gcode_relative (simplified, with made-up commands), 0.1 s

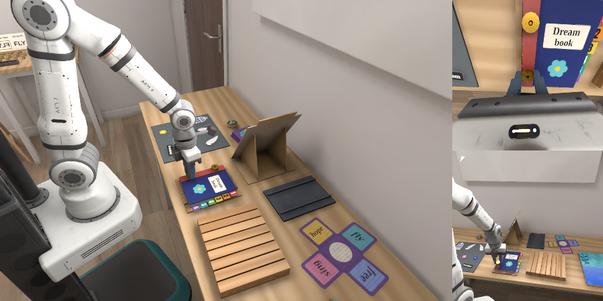R 339 -149 48, 0 0 -100, -23 -97 0, 23. Base. Camera -20 -723 669, 53 58 -62, 73 -69 -2

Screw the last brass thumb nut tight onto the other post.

G91 G1 X0.0 Y0.0 Z0.0 A-0.1 B0.1 C0.2 S34.3
